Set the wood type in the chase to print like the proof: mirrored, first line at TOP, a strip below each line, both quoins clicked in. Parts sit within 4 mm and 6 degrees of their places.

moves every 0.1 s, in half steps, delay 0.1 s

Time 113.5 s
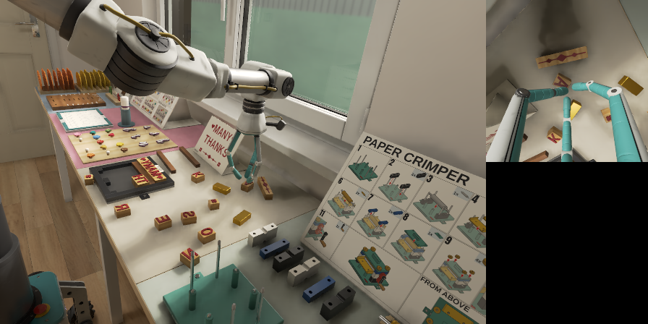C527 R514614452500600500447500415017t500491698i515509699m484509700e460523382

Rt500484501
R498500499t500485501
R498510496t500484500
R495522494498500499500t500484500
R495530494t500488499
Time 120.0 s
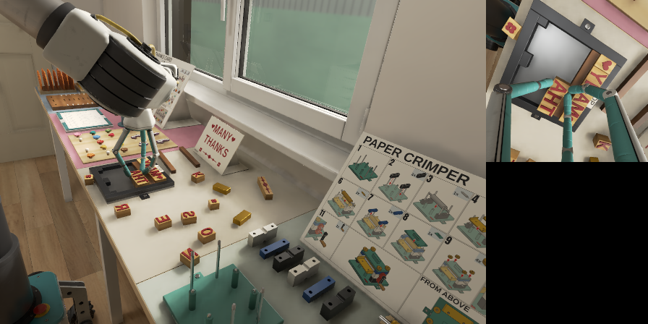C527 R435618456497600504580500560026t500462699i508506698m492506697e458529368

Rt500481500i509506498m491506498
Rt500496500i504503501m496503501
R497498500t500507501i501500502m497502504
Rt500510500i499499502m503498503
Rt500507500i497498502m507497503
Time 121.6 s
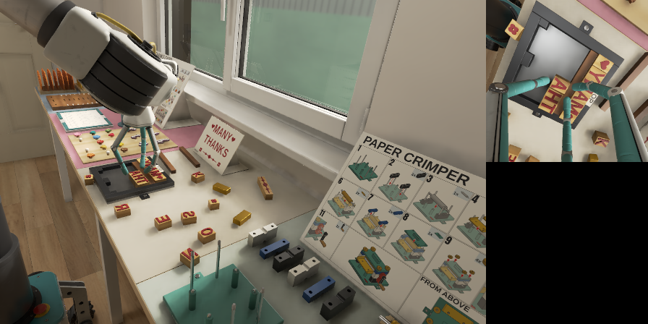C527 R435614456497600504582500557040t500456699i515509699m485509699e459528366

R535476431498610499500
R541488423498624499500
R542496422498630499500
R543498423497632500500
R543498423497632500500t500499500e477506419
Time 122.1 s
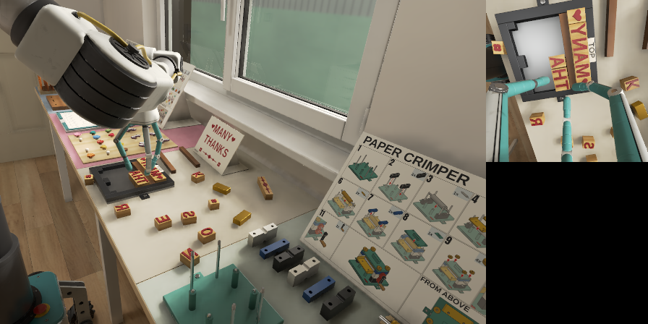C527 R444610440501600504597500475040t500456699i515509699m485509699e457528348

R543498423497632500500
R542498422498632499500
R543498423498632499500
R545498421500632500500
R545498421499632502500
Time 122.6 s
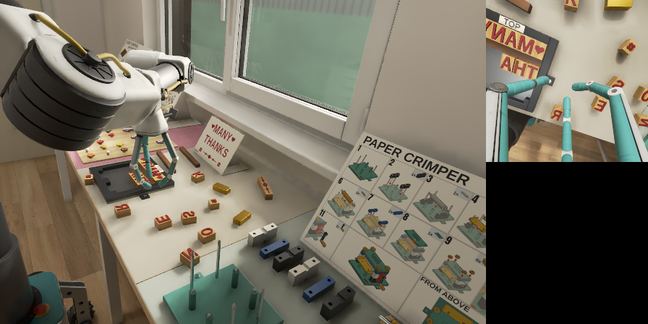C527 R454610423502600501530500405040t500455699i515509699m485509699e451528332

R545498421499632502500
R543498423499632502500
R546498422500632500500
R545498421500632500500e470486439
R545498421500632500500
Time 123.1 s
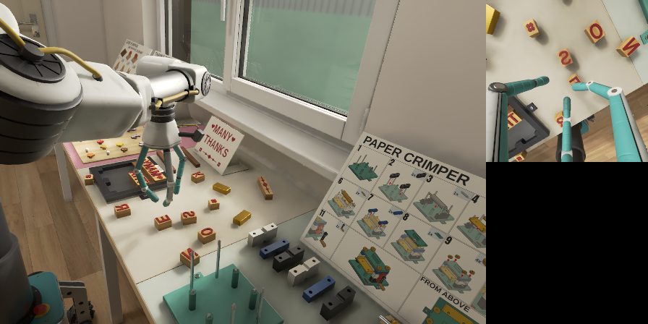C527 R465610405501600499434500425040t500455699i515509699m485509699e446525317

R543498423500632500500
R545496421498632499500
R543496423500632500500
R542498424500628500500
R539502429501618498500
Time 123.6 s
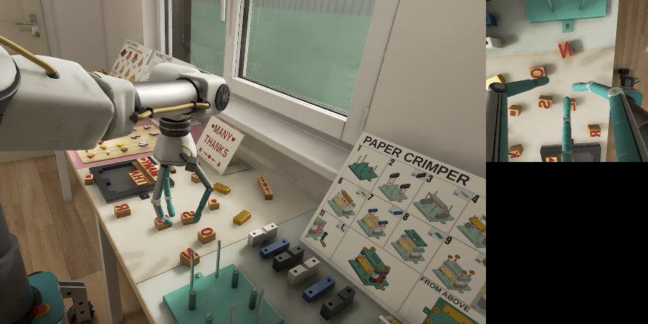C527 R475610387500600500401500516040t500455699i515509699m485509699e440520306

R529516447501588498500
R517526466498558499500
R506524485498528499500
hold
hold
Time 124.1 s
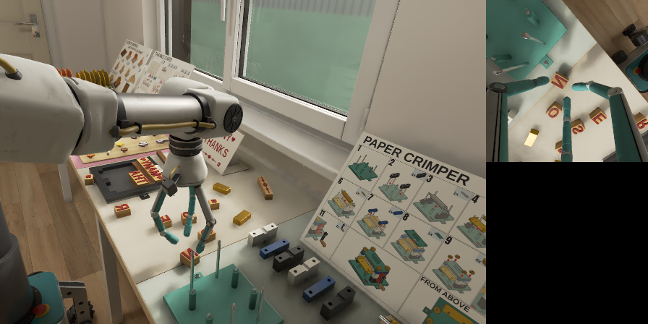C527 R481614378500600500424500564040t500455699i515509699m485509699e437520303

R497496500500500500500
hold
hold
R499510502
R499524502
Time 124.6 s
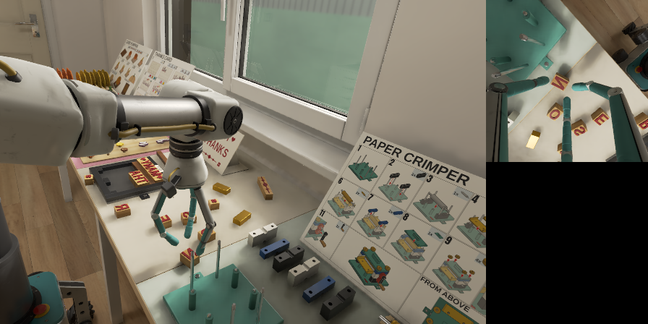C527 R481614378500600500424500565040t500455699i515509699m485509699e437520303

R497532500
R497528500
R496516499
R497506500
hold
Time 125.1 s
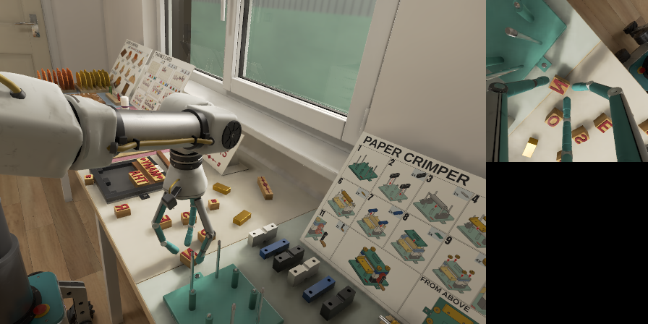C527 R481620378500600500424500565040t500455699i515509699m485509699e436523304

hold
R497498500
Rt500509500i492495500m508496500
R497498500500502500500
hold
Rt500505500i497498500m503497500
Rt500507500i496497500m503496500
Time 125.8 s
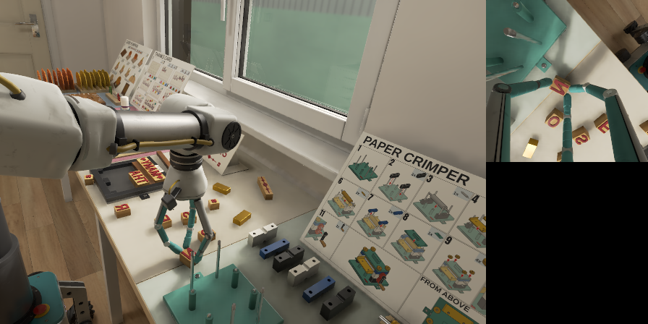C527 R481620378500600500424500565026t500462699i508506700m492506699e436523305

Rt500509500i496495500m503495500
Rt500511500i496494500m504494500
Rt500512499i496493498m503493499
Rt500514497i497492496m503492497
hold
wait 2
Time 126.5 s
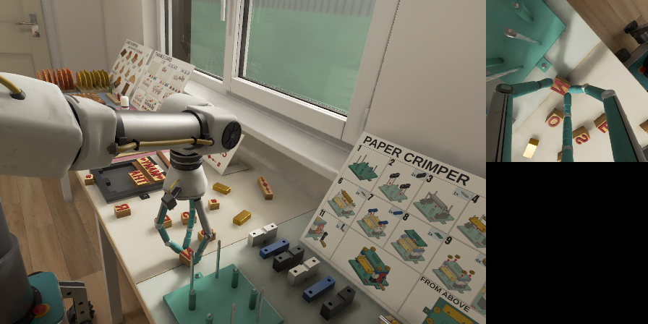C527 R481620378500600500424500565023t500463700i507505700m493505700e436523305

hold
R497476500
R495454504500498500500
R488434516500492500500
R474432536500484500500
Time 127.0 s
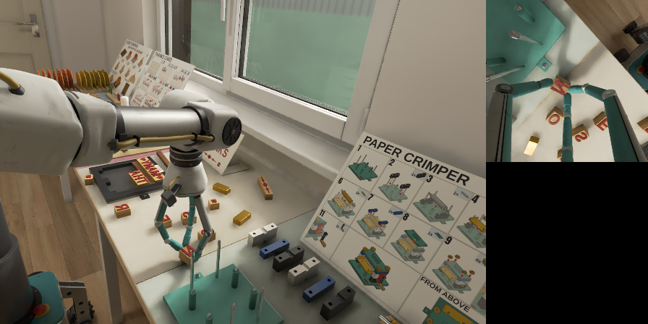C527 R481615378500600500424500565023t500464700i507505699m493505700e437520303

R452450567500468500500
R431474593500454500500
R418492611500446500500
R413496617500444500500
R413498617500444500500
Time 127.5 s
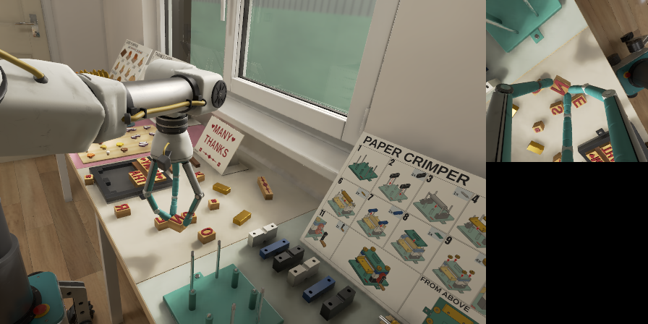C527 R468608395500600500408500540023t500464700i507505699m493505700e440527313

R413498617500442500500
R413498617500442500500
R413498617500442500500
R413498617500442500500
R414498616500444500500
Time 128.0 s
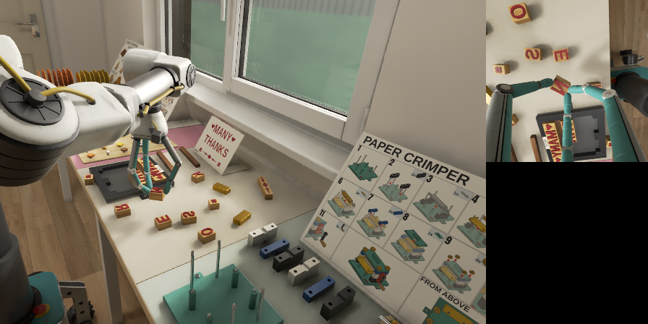C527 R450608422500600500400500497023t500464700i507505699m493505700e443539336

R414498616502444501500e498536612
R414496616502444501500e506520615
R416498612500444500500e515506617
R422498604500448500500e512498610
R440506580500460500500
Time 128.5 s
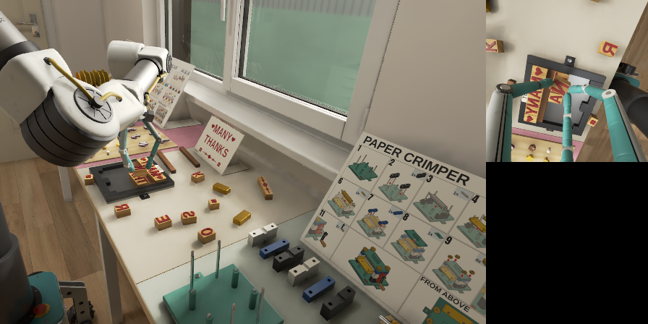C527 R431608447500600500411500455023t500464700i507505699m493505700e445544362

R457510556502474501500
R477510528502486501500
R489504512
hold
hold
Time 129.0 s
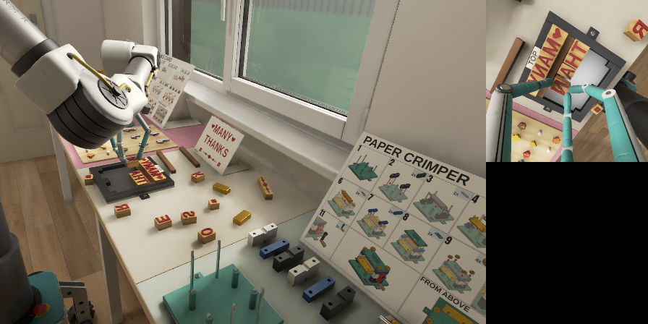C527 R424610457500600500420499441023t500464700i507505699m493505700e444544370

R497516498501500498500
R496532499
R497540498501500498500
R497534500
R501524498
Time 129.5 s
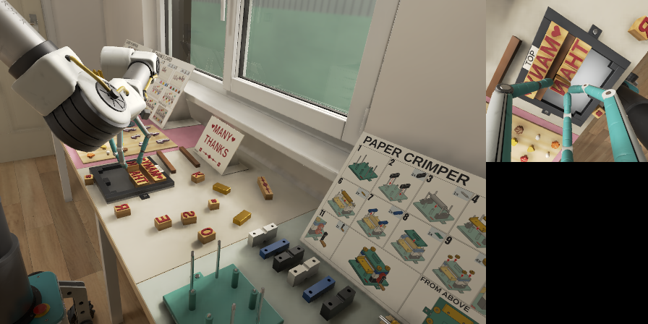C527 R424615457500600500420500440023t500464700i507505699m493505700e442546369

R504516498
R504506498
hold
hold
hold
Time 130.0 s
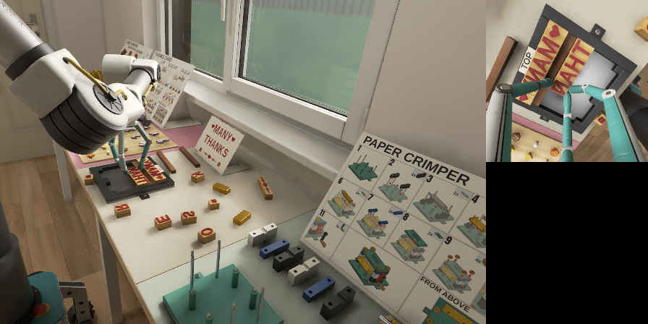C527 R425618456500600501420500441023t500464700i507505699m493505700e442546368

Rt500496500i510506500m490506500
Rt500494500i511506499m489506499
Rt500493500i511506499m489506499
Rt500497500i505502500m496502500
Rt500501500i499499501m501499501
Rt500504500i496497501m504497501
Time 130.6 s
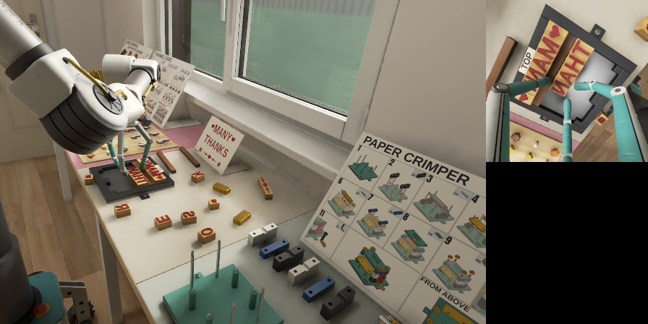C527 R425618456500600501420501441044t500458700i518511699m482511700e442546368

hold
Rt500501500
Ri500499500
Ri501500500
Rm499500499
hold
Rm499500500
R497496500
R500478500
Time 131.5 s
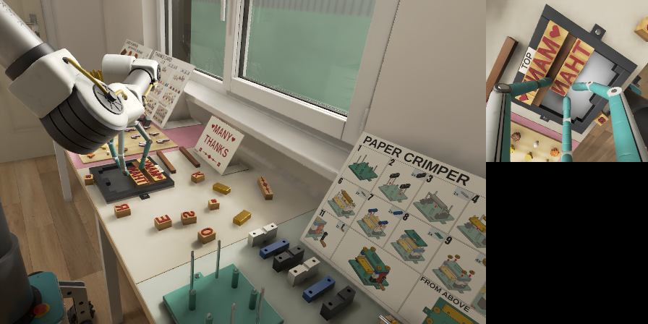C527 R425618456500600501420500441037t500461700i515509699m484509700e442546368

R507458500500498500500
R540450502500496500500t500499500
R578458505500492500500
R611474506500488500500
R630486508500486500500
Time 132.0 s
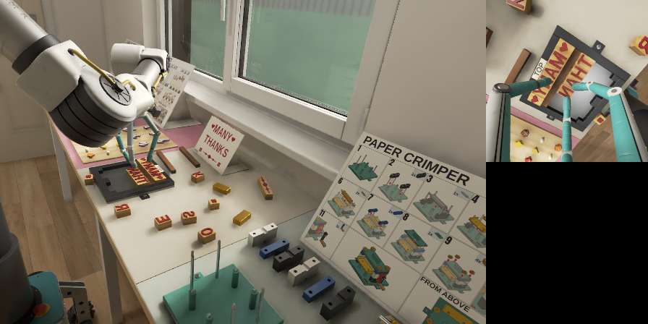C527 R437610457500600501422501437038t500460700i515509699m484509700e448541368

R637494508498486499500
R639498506498486499500
R633500507500486500500
R623504507500486500500
R590514506501490498500
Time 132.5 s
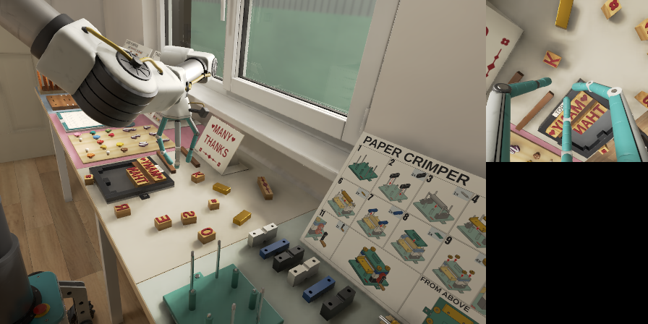C527 R467610458499600500430499429038t500460700i515509699m484509700e455532370

R554524504
R522522501
hold
hold
hold
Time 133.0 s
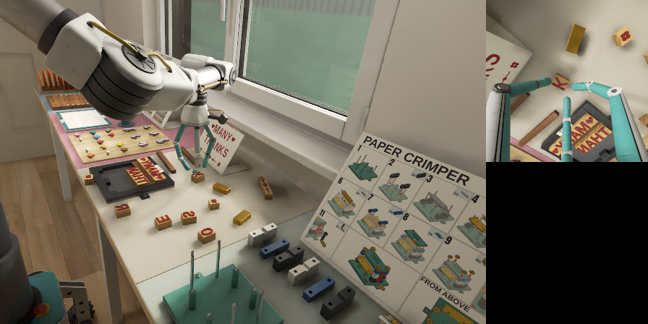C527 R474614459500600500431500427038t500460700i515509699m484509700e456531372

hold
Rt500495500
hold
hold
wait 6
R497510500498498499500
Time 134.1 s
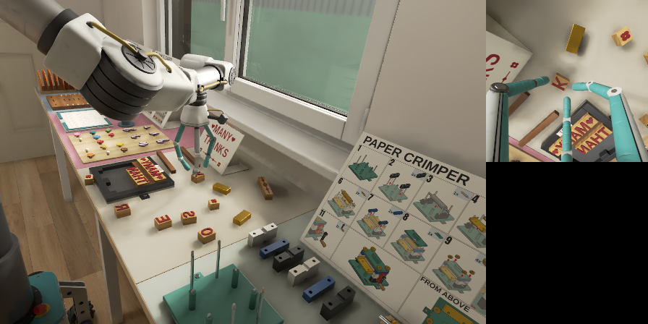C527 R474614459500600500431500427041t500455700i515509699m484509700e456531371

R497522500
R497530500e488514506
R497528500
R498518499
hold
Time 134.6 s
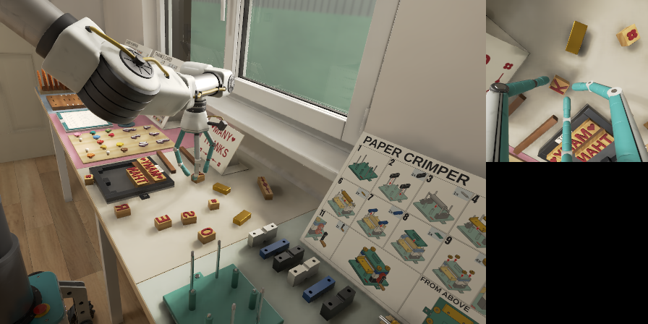C527 R474620459500600499432500427041t500455700i515509699m484509700e454533373

hold
hold
Rt500509500i492495500m508495500
hold
hold
Rt500505499i496498500m504498499
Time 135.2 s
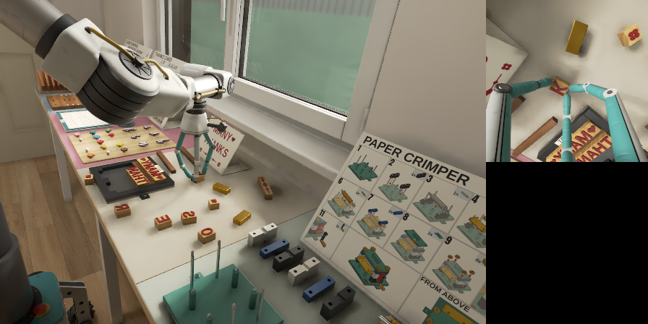C527 R474620459500600500432500427027t500461700i509506700m491506700e454534373

Rt500507498i496496499m505497498
Rt500509498i495495499m506495498
Rt500510498i496494498m505494498
Rt500512498i496492497m504492498
Rt500513499i497491497m503491498
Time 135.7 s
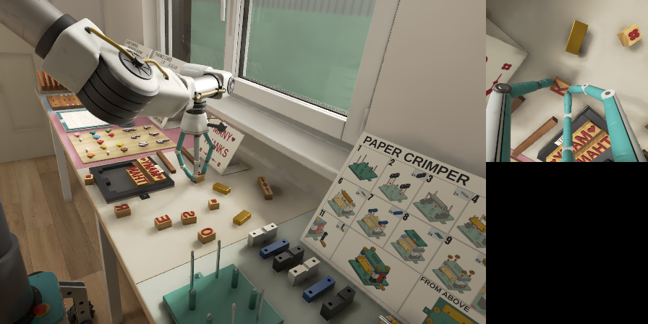C527 R474620459500600500432500427023t500463699i507505700m494506700e454534373

hold
hold
hold
R497476500
R496456502500496500500
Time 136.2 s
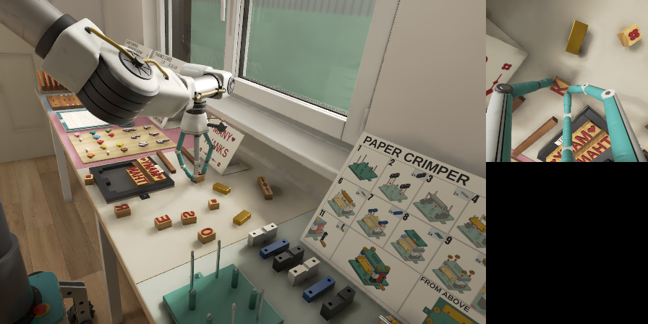C527 R474619459500600500432500427023t500463700i507505700m493505700e454533372

R490434503500484500500
R478432504500464500500
R461450506500432500500
R441474510499402502500
R430490511499382502500
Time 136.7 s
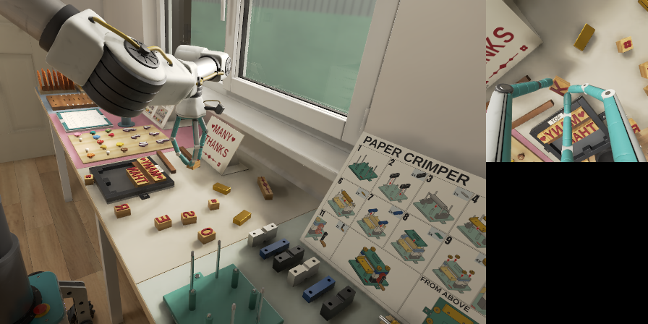C527 R469608460501600500463500407023t500463700i507505700m493505700e458529371

R426496513499374502500
R427498512500374500500e506492509
R427498512500374500500
R426498511500374500500
R427498512500372500500
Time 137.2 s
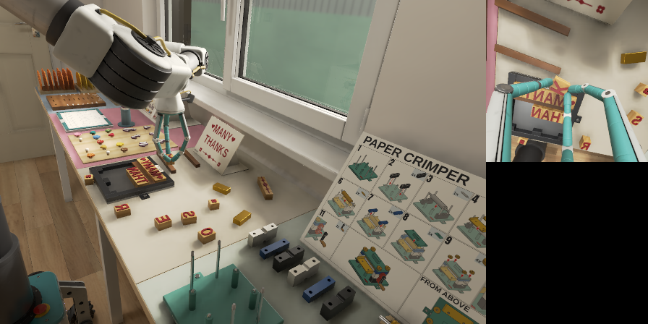C527 R453608462501600500555499417023t500463700i507505700m493505700e459526374

R427498512499372502500
R427498512499374502500
R427498512499374502500
R427498512499374502500
R430498511499380502500e502488528
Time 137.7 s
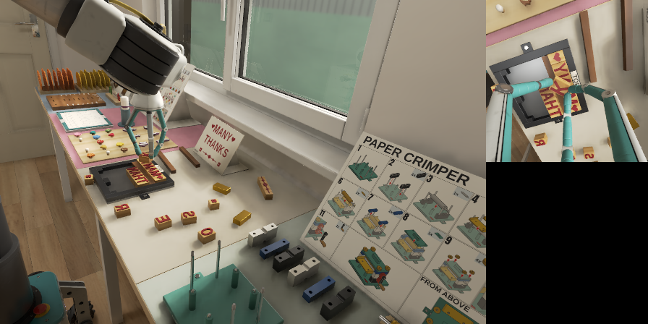C527 R437608465501600500600499500023t500463700i507505700m493505700e461522380

R436500510500390500500
R448506507500412503500
R464512506500438503500
R480510503499466502500
hold
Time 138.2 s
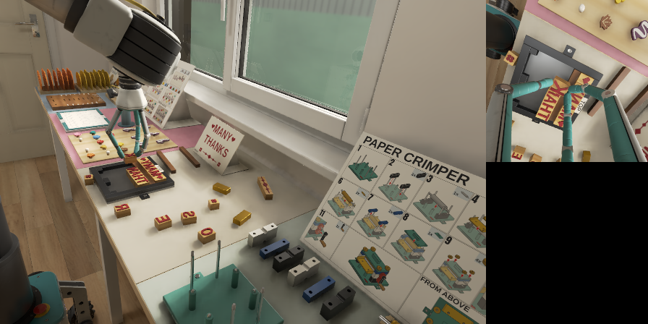C527 R427610467500600500581500558023t500463700i507505700m493505700e460521385

hold
hold
R498514499499502502500
R498530499
R497540500498502503500
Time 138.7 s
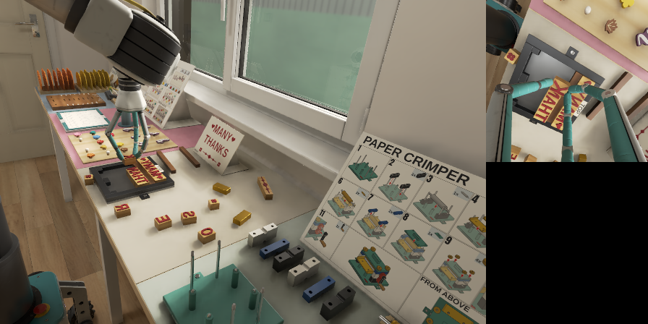C527 R427612466499600499581501559023t500463700i507505700m493505700e460522386

R499536502499502502500
R502526501
R504518498
hold
R500504500
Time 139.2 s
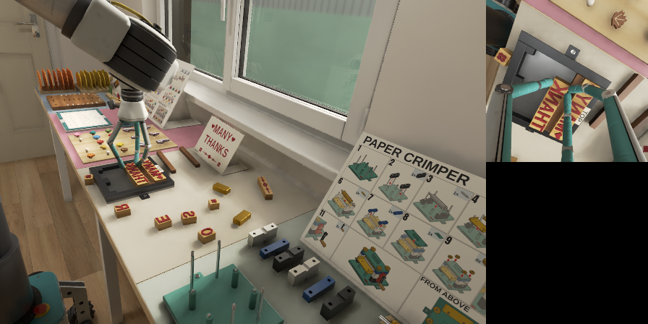C527 R427618466498600499581502558023t500463700i507505700m494505700e458524386

hold
hold
hold
Rt500488500i510506500m489506500
Rt500482499i511506499m491505498
Rt500481499i511506499m492505497
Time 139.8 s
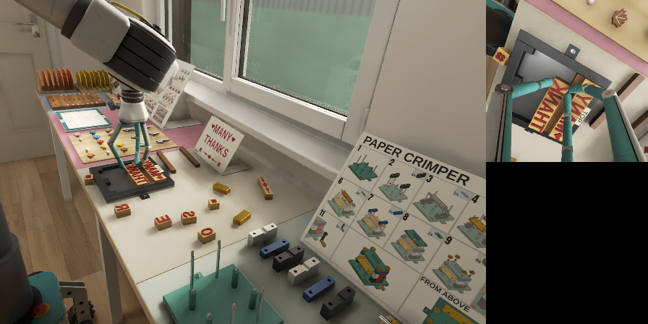C527 R427618466498600499581502558032t500458700i511507699m489507699e458524386

Rt500496500i504503500m496503500
Rt500507501i500502502m499501502
Rt500510500i497501503m500500503
Rt500507500i493499503m503499503
Ri491499502m504499503
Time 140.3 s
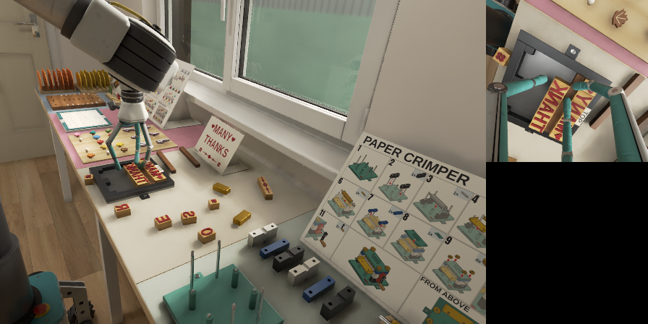C527 R427618467498600499581502558043t500454700i516509701m484509700e458524386

Ri490499500m504499501
Ri493500498m502500499
Ri501501497m500501497
Ri506501498m495503497
Ri507501500m495503497
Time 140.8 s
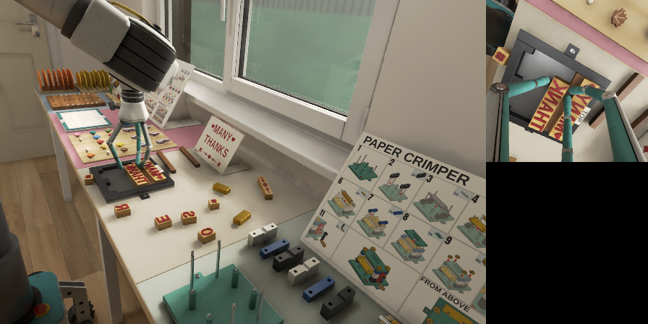C527 R428618466498600499581502558034t500456700i507508699m488509699e458524386

R498494499i505500501m497501500
R498474499m498501502
R505454494m500499504
R528448471500502500500m501499502
R555458444500506500500i501500500m502499500
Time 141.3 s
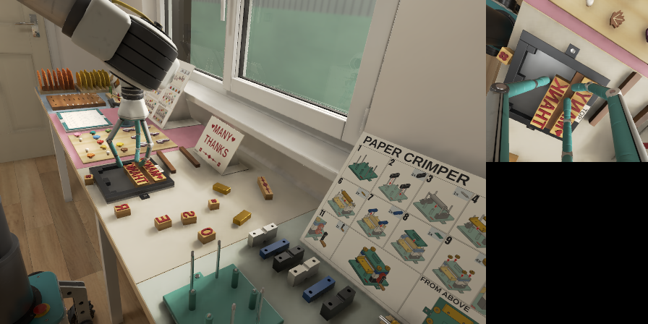C527 R428614466498600499581502558040t500456700i513508700m483510701e461521384

R581474415500510500500
R593488402500510500500i502501500
R599494396500510497500
R601496398500510497500
R601498398500512497500
